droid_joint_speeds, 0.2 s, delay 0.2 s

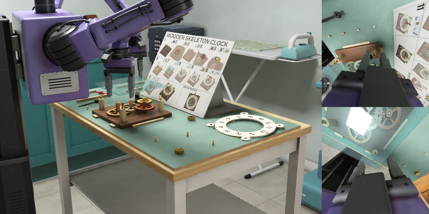R joints 117 25 74 136 -50 -85 73, 264 -34 130, -1 -2 -100, 83 -55 0, 67. L joints 159 16 18 128 -24 -47 133, 398 190 134, 2 2 -100, 99 -17 2, 32. Torso joints 754. Base. Camera -139 -1334 501, 37 88 -30, 92 -40 -2

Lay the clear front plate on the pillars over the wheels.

[-0.09, -0.06, -0.12, 0.00, -0.23, 0.11, 0.04, 0.31, -0.16, -0.09, -0.04, 0.00, -0.12, 0.23, -0.02, 0.67, 0.000, 0.000, 0.000, 0.00]
